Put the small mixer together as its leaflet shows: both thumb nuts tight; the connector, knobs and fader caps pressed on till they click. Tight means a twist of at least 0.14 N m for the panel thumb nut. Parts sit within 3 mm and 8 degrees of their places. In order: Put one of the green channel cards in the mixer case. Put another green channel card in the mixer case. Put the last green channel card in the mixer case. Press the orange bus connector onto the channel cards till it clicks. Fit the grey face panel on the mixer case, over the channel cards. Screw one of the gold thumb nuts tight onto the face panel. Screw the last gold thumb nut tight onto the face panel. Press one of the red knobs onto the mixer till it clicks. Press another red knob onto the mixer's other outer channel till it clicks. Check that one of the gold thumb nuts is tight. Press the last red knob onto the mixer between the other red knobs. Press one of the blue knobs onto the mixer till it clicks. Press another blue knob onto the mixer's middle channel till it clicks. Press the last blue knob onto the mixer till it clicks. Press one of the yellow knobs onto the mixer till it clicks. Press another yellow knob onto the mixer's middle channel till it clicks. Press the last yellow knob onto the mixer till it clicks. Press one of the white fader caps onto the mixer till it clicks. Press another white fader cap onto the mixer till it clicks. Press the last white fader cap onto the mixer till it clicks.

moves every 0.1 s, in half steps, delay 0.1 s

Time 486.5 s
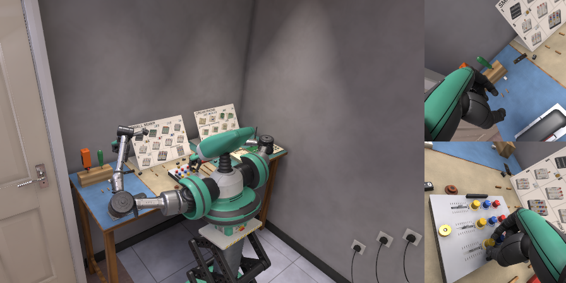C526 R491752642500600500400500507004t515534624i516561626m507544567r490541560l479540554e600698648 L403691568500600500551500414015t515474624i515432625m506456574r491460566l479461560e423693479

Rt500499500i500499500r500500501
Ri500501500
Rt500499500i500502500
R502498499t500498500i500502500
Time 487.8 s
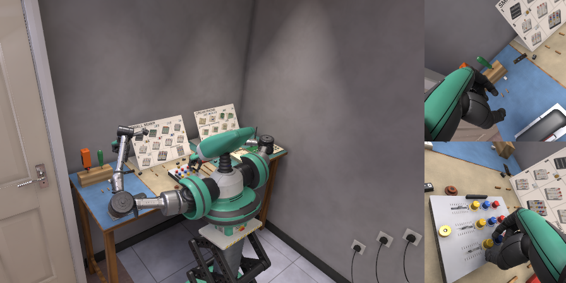C526 R491751642500600500400500507012t515527624i515567626m506543574r490540565l478540558e600697648 L403691567500600500551500414015t515474624i515432625m506456574r491460566l479461560e423693479

R492468488500496500500
R479456468500488500500
R457458442501476502500e454474513
R438474416500462500500e424470518
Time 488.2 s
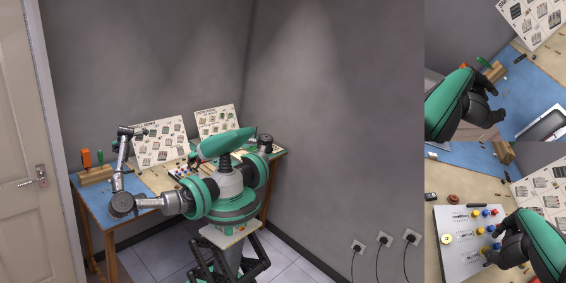C526 R489744638500600500400500502012t515527624i515567626m506543574r491540566l479539559e598696648 L403691568500600500551500414015t515474624i515432625m506456574r491460566l479461560e423693479

R425488399500454500500
R419496390500452500500
R420498387498452501500
R421500389498452501500e380496499
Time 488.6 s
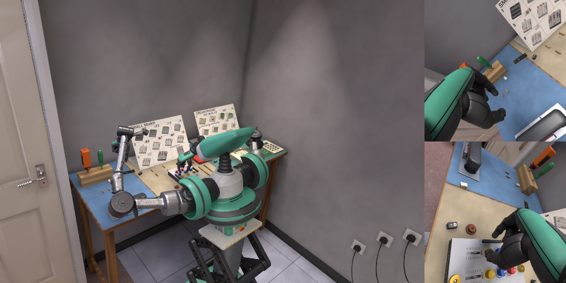C526 R474742618501600501404501471012t515527624i515567626m506543574r491540566l479539559e580691652 L403691568500600500551500414015t515474624i515432625m506456574r491460566l479461560e423693479

R421500389499452503500e375500488
R419498390499452503500e373506477
R419502390499452503500e371516467
R420506392501454502500e376522456
